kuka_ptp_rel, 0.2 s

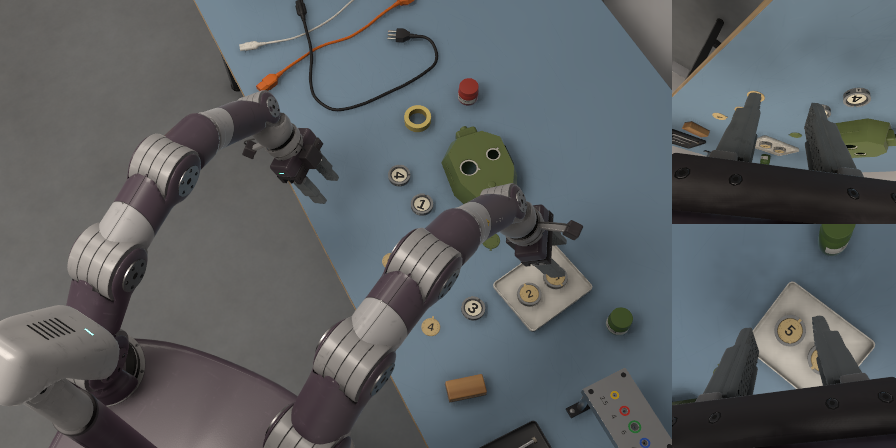R joints 15 50 19 65 -44 38 -87, 580 -427 110, 15 -48 -86, -96 -27 -1, 52. L joints -6 47 23 62 39 53 -111, 552 23 121, -4 -50 -86, 100 -3 -2, 43. Torso joints 719. Camera -132 -439 1692, 36 24 -90, 40 -91 -8

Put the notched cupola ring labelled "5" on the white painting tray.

R: PTP_REL {A1 -0.34, A2 -2.28, A3 -0.42, A4 1.43, A5 1.08, A6 1.12, A7 -1.09}
L: PTP_REL {A1 0.00, A2 0.07, A3 -0.04, A4 -0.07, A5 -0.02, A6 0.04, A7 0.04}
